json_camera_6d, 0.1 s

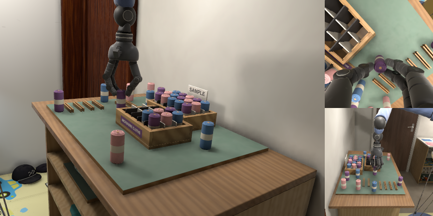R -149 -66 1015, -8 96 27, -96 -14 22, 25, tips 0 -23 176, 15 25 178, -15 23 178. Base. Camera 339, 8 -96 -28
{"arm": {"position": [-0.149, -0.066, 1.015], "rotation": [-0.252, 0.247, -0.936, -0.965, -0.140, 0.223], "gripper": 0.025, "thumb": [0.000, -0.023, 0.176], "index": [0.015, 0.025, 0.178], "middle": [-0.015, 0.023, 0.178]}, "base": [0.000, 0.000, 0.000]}

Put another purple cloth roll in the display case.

{"arm": {"position": [-0.139, -0.099, 0.996], "rotation": [-0.175, 0.250, -0.952, -0.981, -0.124, 0.148], "gripper": 0.010, "thumb": [0.000, -0.016, 0.174], "index": [0.015, 0.018, 0.176], "middle": [-0.015, 0.019, 0.176]}, "base": [0.000, 0.000, 0.000]}
